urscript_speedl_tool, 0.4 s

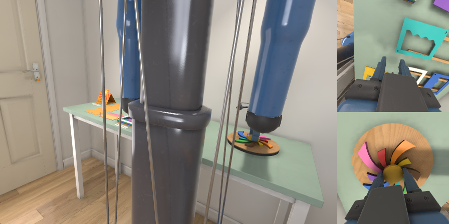R 441 336 819, 0 100 0, -25 0 -97, 54. L -2 311 939, 0 100 0, 47 0 88, 37. Base. Camera 379, 2 28 96, 100 -6 0

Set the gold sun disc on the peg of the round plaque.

speedl(in_tool([-0.001, -0.001, 0.008, 0.00, 0.00, 0.00]), a=5) # right
rq_move(135) # right
speedl(in_tool([0.000, 0.000, 0.000, 0.00, 0.00, 0.00]), a=5) # left
rq_move(153) # left
set_base([0.000, 0.000, 0.000])
